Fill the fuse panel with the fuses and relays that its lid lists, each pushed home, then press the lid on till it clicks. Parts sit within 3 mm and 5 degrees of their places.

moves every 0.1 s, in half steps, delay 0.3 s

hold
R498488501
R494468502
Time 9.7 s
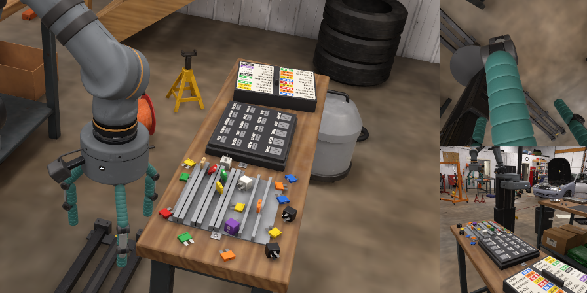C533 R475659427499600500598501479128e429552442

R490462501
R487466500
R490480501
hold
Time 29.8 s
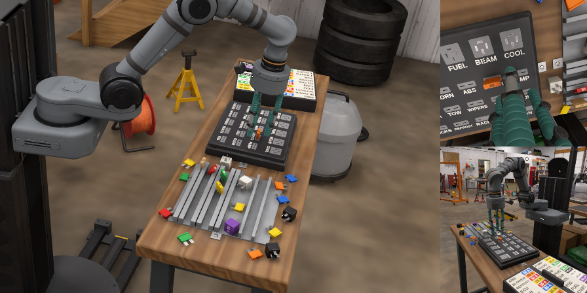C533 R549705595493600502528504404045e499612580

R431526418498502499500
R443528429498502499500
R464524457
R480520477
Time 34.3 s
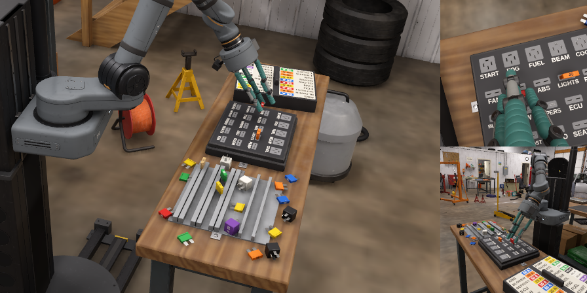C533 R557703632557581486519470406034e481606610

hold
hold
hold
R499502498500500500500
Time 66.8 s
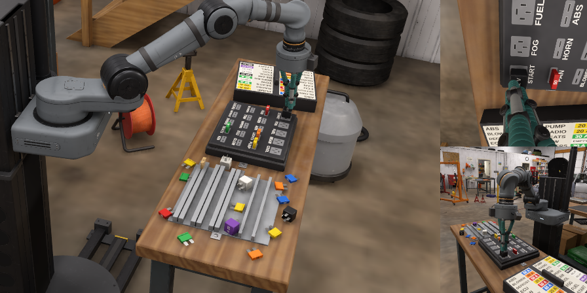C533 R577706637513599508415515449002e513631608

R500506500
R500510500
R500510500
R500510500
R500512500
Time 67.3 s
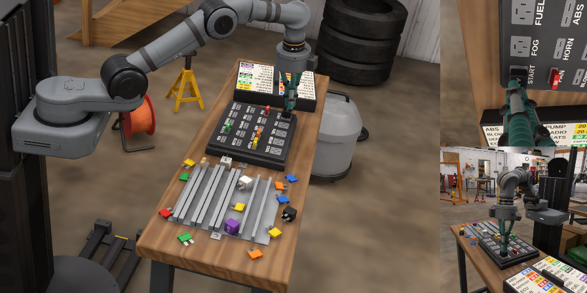C533 R577706637513599509415515449002e513631608

R500516500
R502520499
R502524501
R502528501
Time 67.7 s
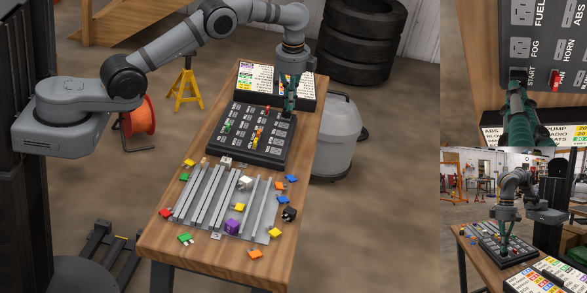C533 R577707637513599509415516449002e513631607

R502530501
R502532501
R502534501
hold
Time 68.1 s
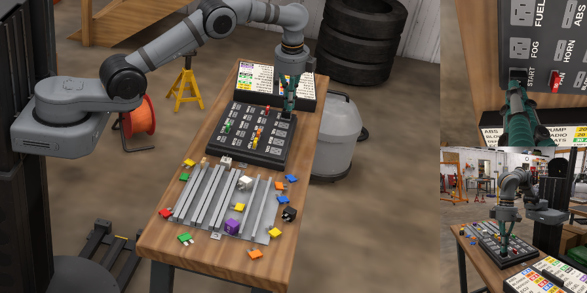C533 R577708637514599509416516449002e513631607

hold
hold
R502512499499500502518
R502496499
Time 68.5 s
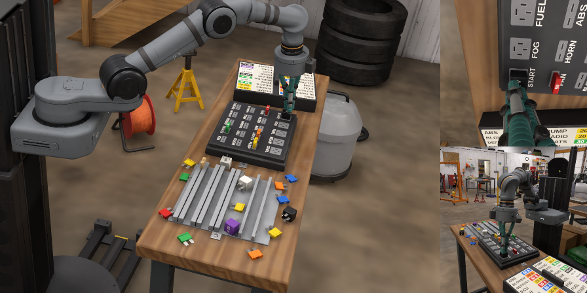C533 R577709637514599509416516449002e513631607

R502482499
R500474500
R500480500
hold
hold
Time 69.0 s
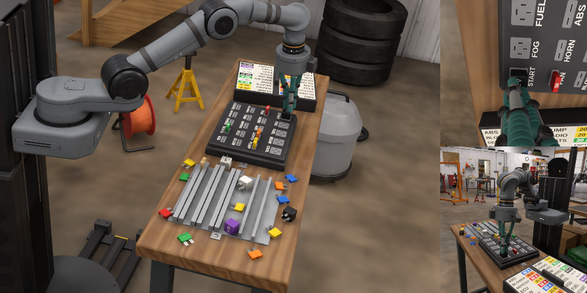C533 R577708637512599508416515449010e513632608

hold
R498486486500498500500
R493472464501496502525
R486474427499494502500
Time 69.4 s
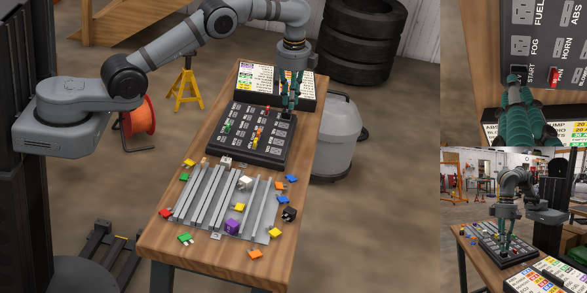C533 R577705637513599508416515449020e513631608

R481488395497492503500
R478500379497490503500
R477508377497488503500
R476512378497488503500
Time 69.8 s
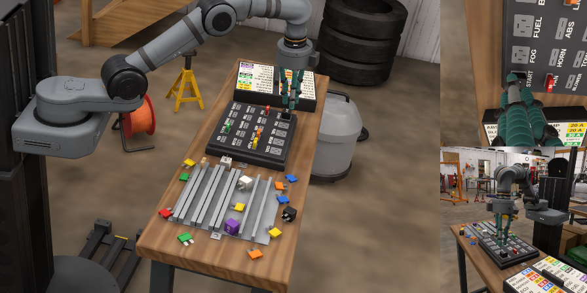C533 R576701632512599508417515447022e511627602

R476514378497488503500e484482419
R477514375497488503500
R477514375497490503500
R477514377495490506500
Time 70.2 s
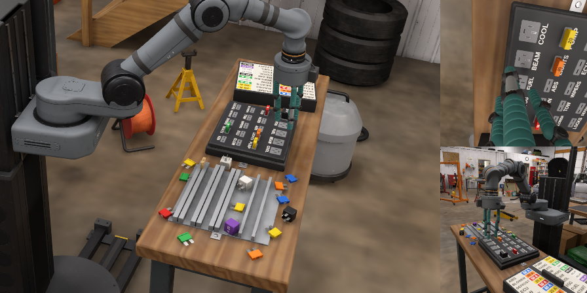C533 R571702603510599507422512439045e506618585

R476514380495488506500
R477514375497488503500
R476514373497490503500
R477514375497490503500
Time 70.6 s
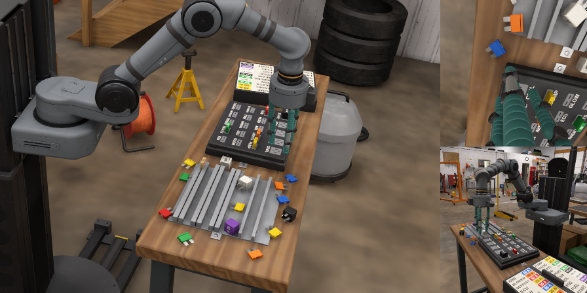C533 R565704576507600505427509432045e503616569

R478514379497490503500
R479514377497488503500
R477514377497488503500
R477514375497490503500
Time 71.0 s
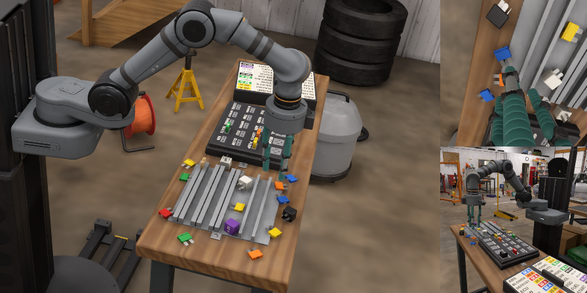C533 R560707549504600504433506426045e501616554

R477514377497490503500
R477516377497488503500
R479518381497488503500
R481520391497490503500
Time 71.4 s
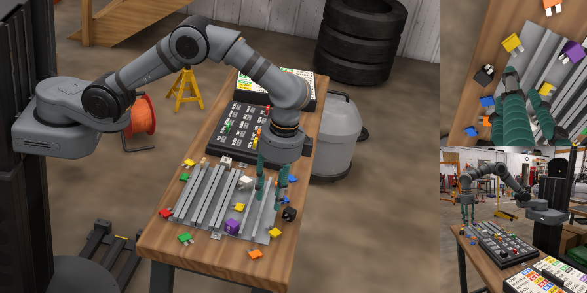C533 R555710522502600503439503421045e500620539

R483524411497492503500
R488524441
R495520468498498501500
R500510487
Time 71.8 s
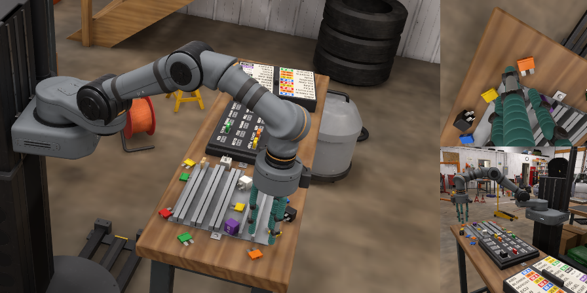C533 R551714499499600502446501416045e501629524

R501504498
hold
hold
hold
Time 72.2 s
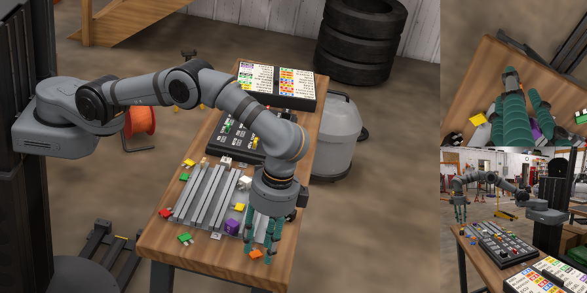C533 R549719488498600501448500414045e501635519

hold
R501500502
hold
R501500502
hold
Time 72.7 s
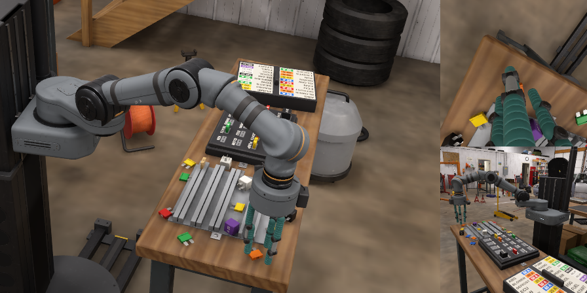C533 R549719488498600500448499414045e501634519

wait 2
R500512500499500498500
R498524499
R498526499
R500520500
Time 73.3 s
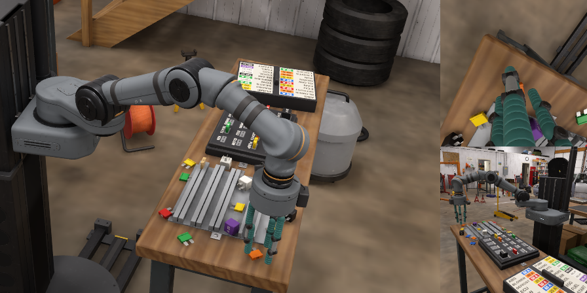C533 R549719488498600500448499414045e501634519

R501512502
hold
hold
R500498500502500499487
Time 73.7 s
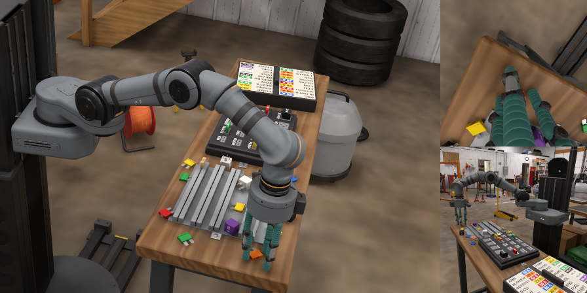C533 R549724488499600500448500414045e501635519

hold
R499500498
hold
hold
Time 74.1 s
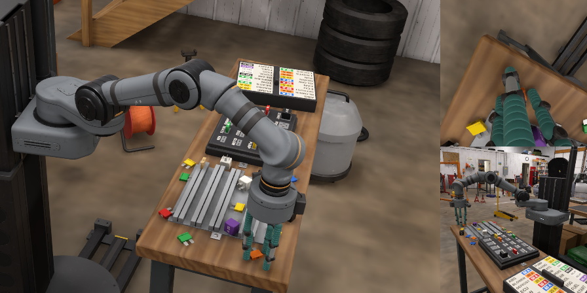C533 R549724488499600501448500414041e501635519

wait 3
R502480508499498498500
R507462523499494496500
R519456561498488492500
R530462598497482490500
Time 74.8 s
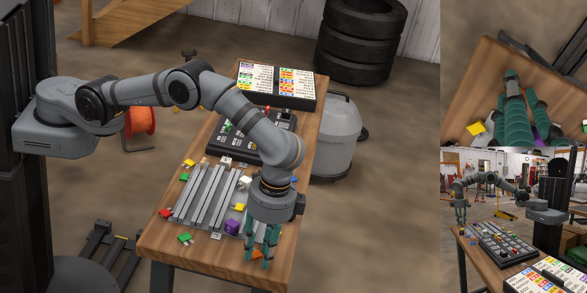C533 R549724488499600501448501414035e501635518

R536472619495480489500
R537482622494478487500
R535488623494478487500e489462568
R535490623494478487500
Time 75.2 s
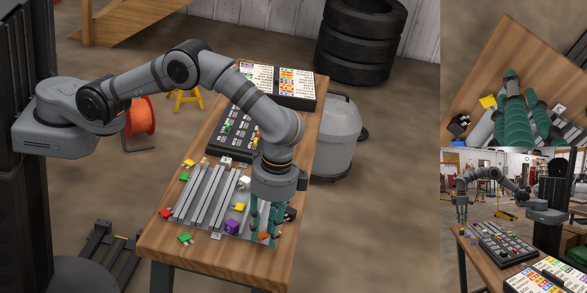C533 R552716500505600500456502410035e499625527

R535492621496478487500
R538490624494478487500
R537490622492478488500
R537490622492478488500
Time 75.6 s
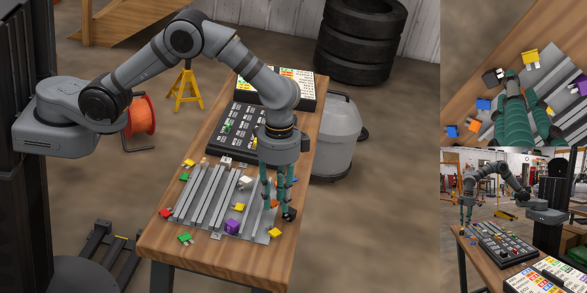C533 R560712527515599496471500404035e497616543

R537490622492478488500
R537490622492478488500
R537490622492478488500
R537490622490478488500
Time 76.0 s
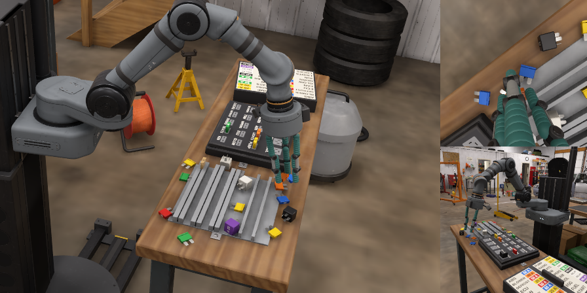C533 R569710554525597493488496401035e497612559

R537490622488480487500
R536492625488480487500
R535494623488478487500
R535498617488480489500
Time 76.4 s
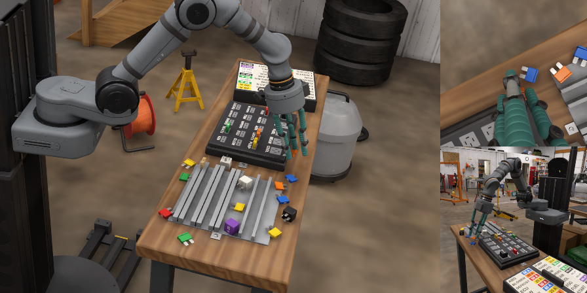C533 R576709577534594492502491400035e499613575

R530506600491484490500
R523518577491488492500
R512524540496492495500
R503526511
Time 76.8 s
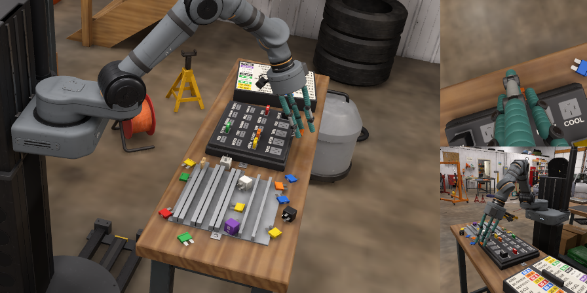C533 R585707607544589489517480404035e503617594

R495516497
R489504499
R486492502
R484484503
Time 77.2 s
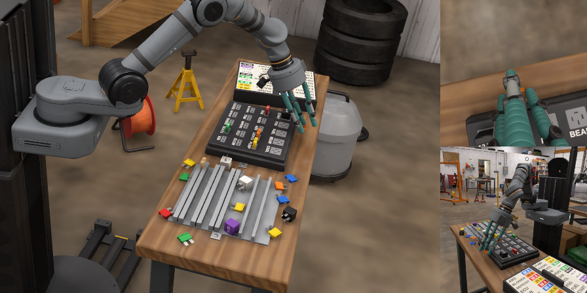C533 R588712618548587488522475406035e505621601

R482484503
R478486504
R476492505
R476492505
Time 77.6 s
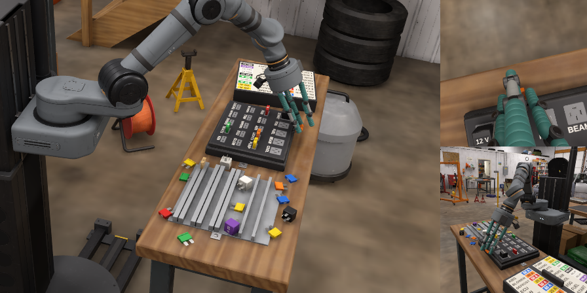C533 R585711618548587489522475406035e503619601

R483478505
R484460509499500502490
R459454531
R429464555
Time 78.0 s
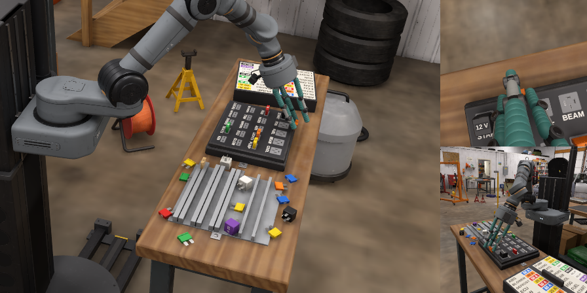C533 R582709619549587489522475406035e500617601

R409480572
R404498575
R412514568
R427524556
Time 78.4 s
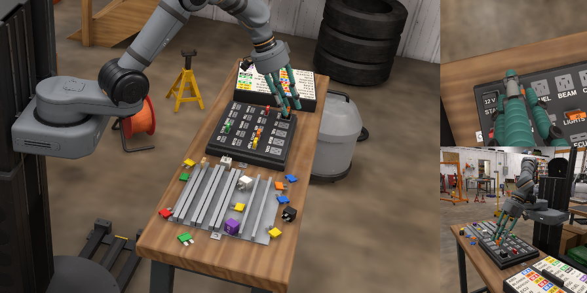C533 R572700625548587489523475406035e492611603

R454526535
R478526517
R494516506
hold
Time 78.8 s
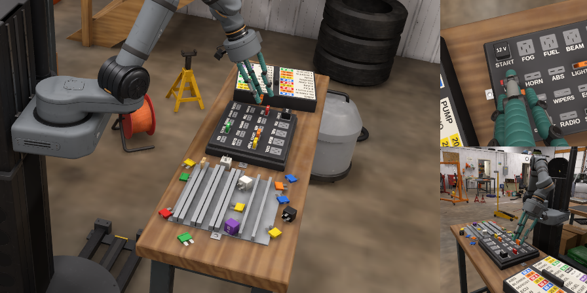C533 R553702640548587488522474406034e483608610

R498500501
hold
hold
R500502500499500498500
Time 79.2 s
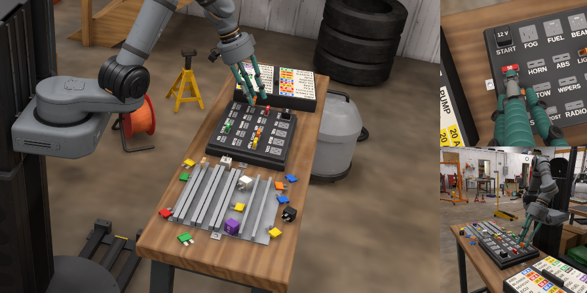C533 R550705642548587488523475406034e483609613

R500502500501502496500
R498504501500502494500
R498504501499500496500
R500506500
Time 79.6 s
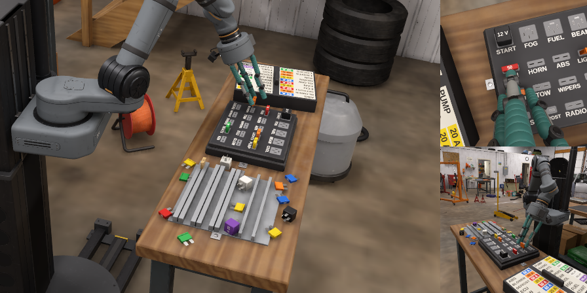C533 R550705642548587488522475406034e483609613

R500510500
R500512500
R500510500
R500510500
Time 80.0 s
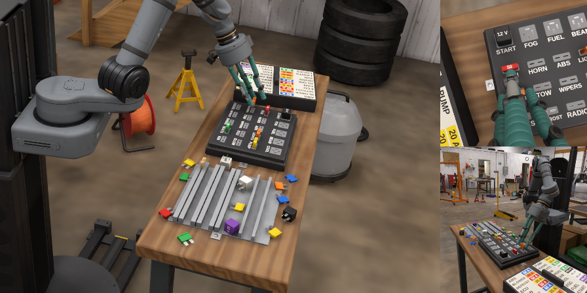C533 R550706642551585487521474406034e482609613

R500512500
R500514500500500500500
R502518499
R502518499
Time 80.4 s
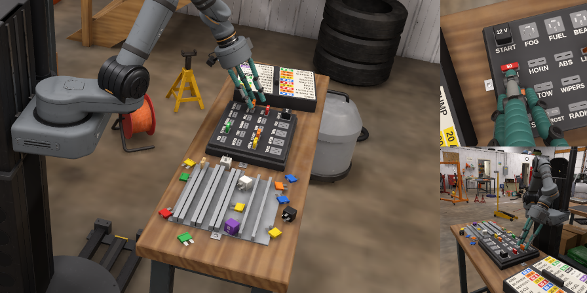C533 R550708642551585488521474406034e483610614

R502520499
R502522499
R502520499
R502518499
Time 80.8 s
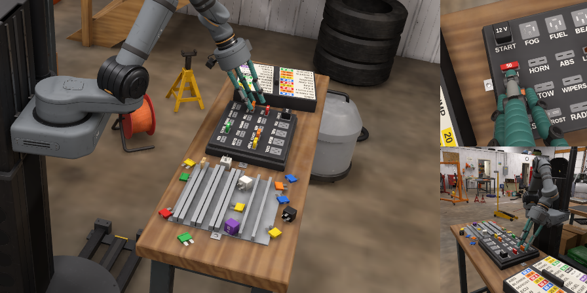C533 R550710642552585488521473406034e483611615

hold
hold
R502510499500500500500
R500502500500500500510
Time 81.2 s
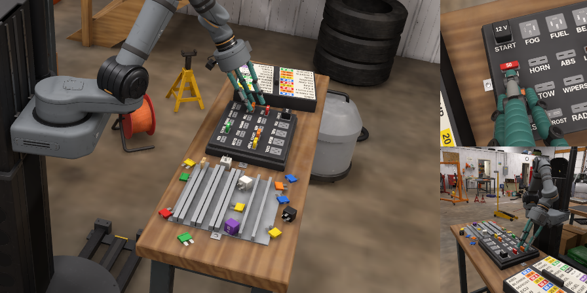C533 R550711642552585488521473406034e484611615

R500500500500500500506
hold
hold
R500496500
R500482500
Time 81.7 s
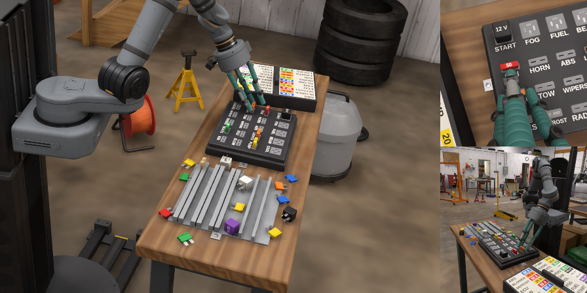C533 R550711642552585487521473406039e483611615

R500464494500498500503
R497456463496490507500
R497460428490478516500
R496480399486468523500
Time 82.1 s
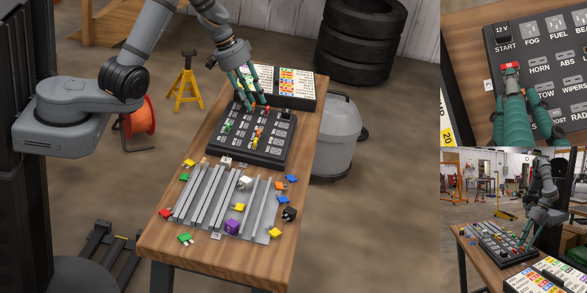C533 R550709642552585488521473406040e483610614

R496498382485462526500
R494510378487460527500
R493514379489458526500
R493514379489458526500
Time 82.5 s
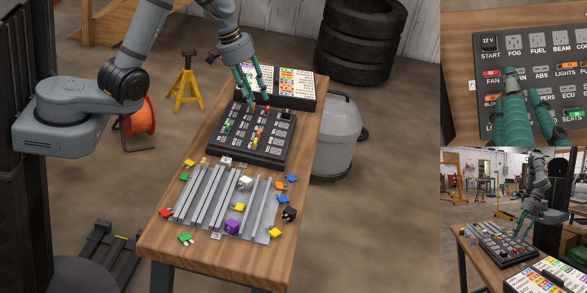C533 R549702632547588489534471411043e480605601

R493514379491456526500
R493516379493456525500
R493516379495456525500
R493518381495454525500
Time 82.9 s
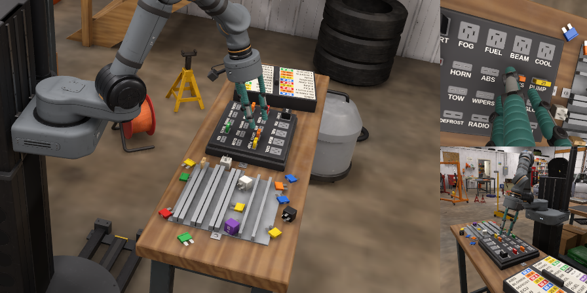C533 R547704603530595494568474431043e481603583

R494520383497454524500
R494522397500460521500
R495524416501468516500
R496522445501478510500
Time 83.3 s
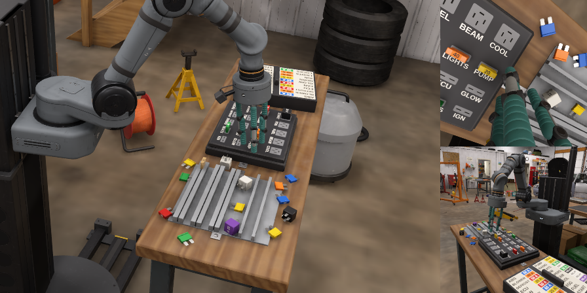C533 R546707576513599497590487458043e486605568

R498520471499488504500
R499512490
R499504498498498501500
hold
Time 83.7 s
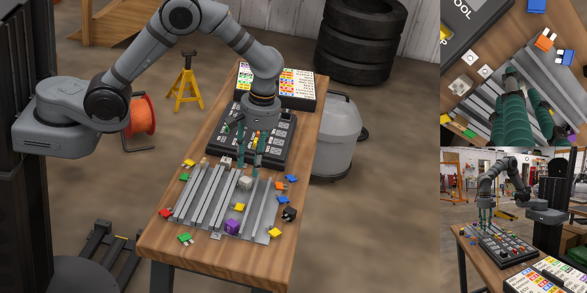C533 R544712558500600501598500481043e492610557

hold
R502512501
R503524503500498500500
R501526504
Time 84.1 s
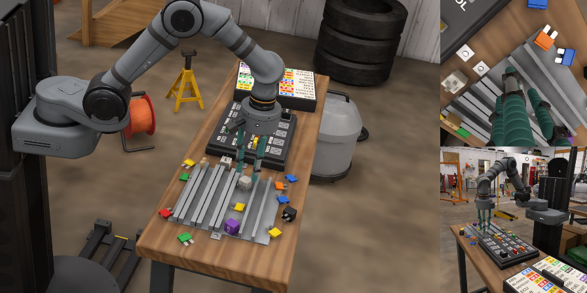C533 R544714557499600500599501483043e493611557

R501520502
R500510500
hold
hold
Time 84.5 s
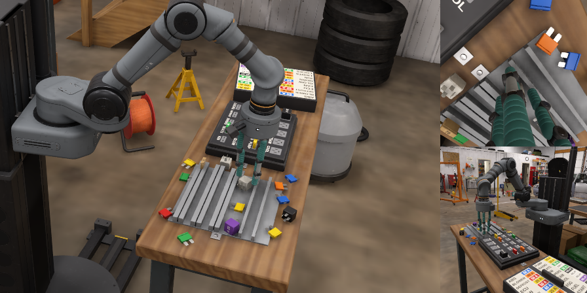C533 R545718557499600500599501484044e495612557

R500500500500500500487
hold
hold
hold
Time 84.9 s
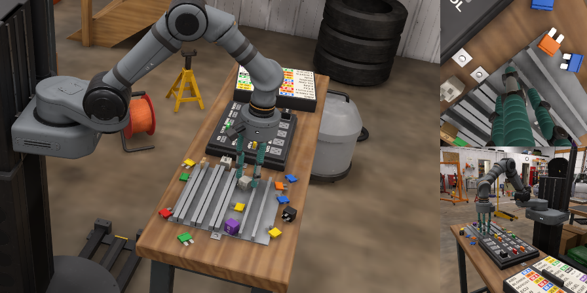C533 R545719557499600500599501484043e496613557

hold
hold
R500476500498504501500
R501454502498512501500
R504442507492540500500
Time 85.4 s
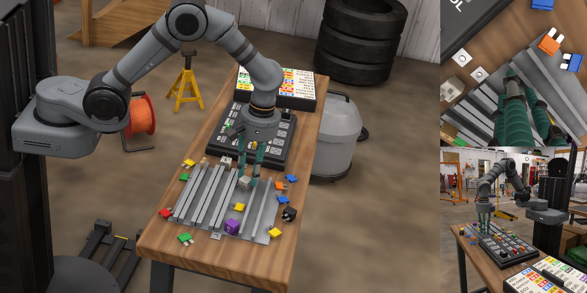C533 R545719557499600500599501484033e496613557

R506444513487570500500
R509462516483584499500
R510484518482588497500
R510498518481590493500
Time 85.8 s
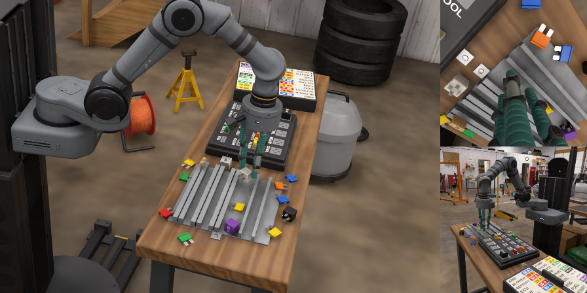C533 R545711558499600498595500470033e493610559

R509502516481590491500
R509504516479590487500e523516533
R509506516481590485500
R509506516480588481500
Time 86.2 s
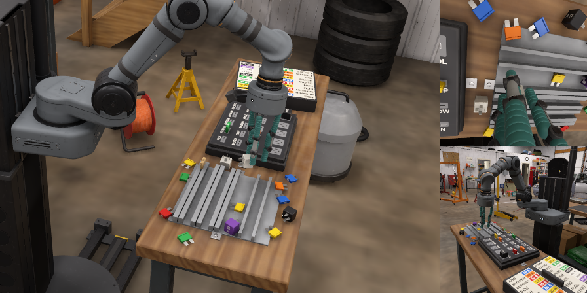C533 R547706561496599486557491418033e495610567

R510504518479588479500
R510504518478586475500
R509504516477586473500
R509506516477586472500
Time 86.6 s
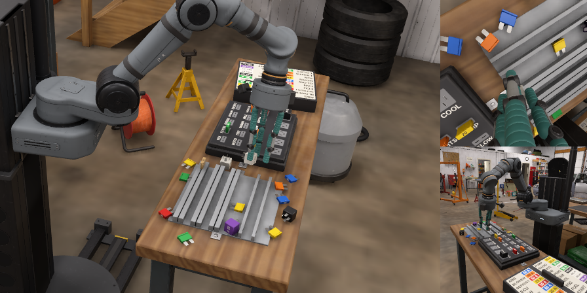C533 R549707565493596474493474404033e500613575

R510508518476584470500
R507512517478574469500
R506516513481562472500
R504522507488538483500
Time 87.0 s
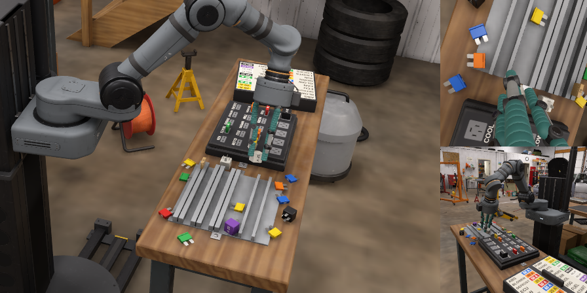C533 R551708568490592463432467435033e505617583

R503526503
R502518506
R501504510504500499500
R502492512522500496500
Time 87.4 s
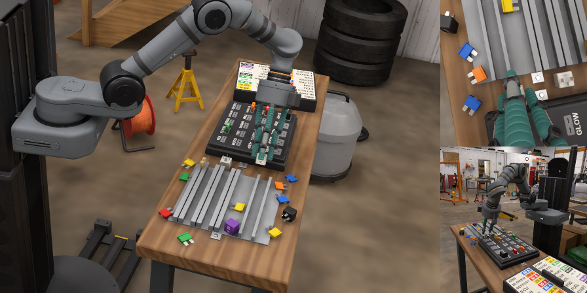C533 R552710571489589455407475474033e509622590

R502486514543500491500
R503482518555500488500
R504484522555500488500
R506490525553500488500
